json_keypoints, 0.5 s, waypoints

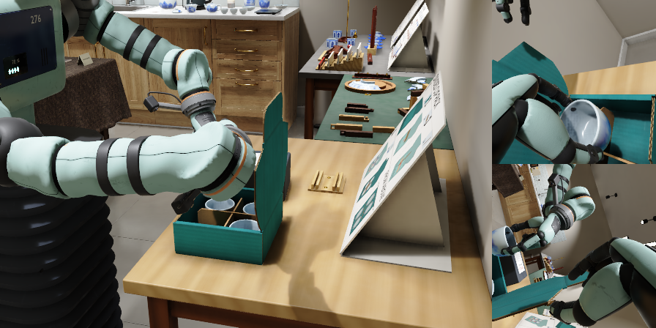R 573 -175 227, 20 71 -67, -48 67 57, 19, tips 13 17 104, 13 62 105, 5 37 63. L 472 -45 138, 0 1 -100, -75 66 0, 34, tips 13 -8 104, 13 -71 105, 5 -38 53. Base. Camera 781 -904 521, -25 89 -37, 96 26 -1
{"right": {"points": [548.8, -260.0, 307.7, 582.4, -187.8, 215.9, 563.6, -161.3, 238.3], "thumb": [13.1, 17.3, 104.2], "index": [13.1, 61.9, 105.0], "middle": [5.3, 36.7, 62.8]}, "left": {"points": [472.0, -45.7, 257.6, 451.7, -27.0, 137.7, 492.6, -62.6, 137.5], "thumb": [12.9, -7.5, 104.5], "index": [12.7, -71.1, 105.3], "middle": [5.5, -37.6, 52.8]}, "base": [0.0, 0.0, 0.000]}

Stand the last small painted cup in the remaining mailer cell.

{"right": {"points": [548.7, -259.8, 307.9, 582.3, -187.6, 216.0, 563.5, -161.1, 238.4], "index": [13.1, 62.1, 105.0], "middle": [5.3, 35.9, 62.3]}, "left": {"points": [467.9, -63.7, 240.3, 454.0, -49.9, 120.3, 481.6, -77.6, 120.3], "thumb": [13.7, -24.3, 102.6], "index": [14.4, -54.3, 103.4], "middle": [5.5, -37.6, 52.7]}, "base": [0.1, 0.0, 0.000]}
